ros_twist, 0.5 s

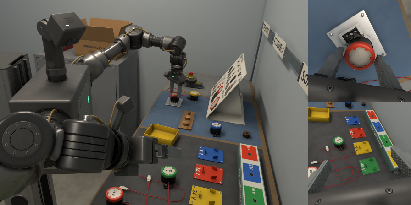R 349 -394 288, 58 61 -54, 81 -45 37, 110. L 554 477 55, 0 0 -100, -45 89 0, 59. Base. Camera 301 -847 633, 9 90 -43, 100 -8 4

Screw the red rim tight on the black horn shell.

right_twist: {linear: {x: 0.000, y: 0.000, z: 0.000}, angular: {x: 0.00, y: 0.00, z: 0.00}}
right_gripper: {position: 0.110}
left_twist: {linear: {x: 0.001, y: 0.001, z: 0.001}, angular: {x: 0.00, y: 0.00, z: -0.02}}
left_gripper: {position: 0.051}
cmd_vel: {linear: {x: 0.000, y: 0.000}, angular: {z: 0.000}}
